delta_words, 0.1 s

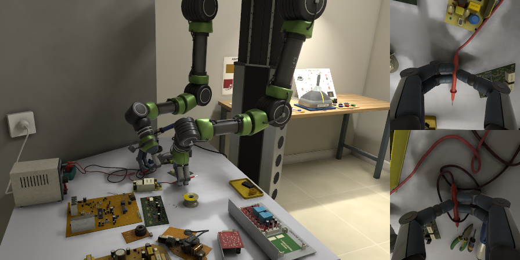R -170 535 1079, 0 100 -1, -72 1 69, 2, tips 0 -9 127, 12 10 130, -12 10 130. L -43 535 986, 0 100 0, -34 0 94, 1, tips 0 9 128, 12 -9 129, -12 -9 129. Base. Camera 543, 1 31 95, 100 -2 0

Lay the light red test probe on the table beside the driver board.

R left 1 down 6 near 2 tipaway 1 close 2t500515490i500486492m500486492 L down 6 close 1t500484489i500513491m500514490 B500500500
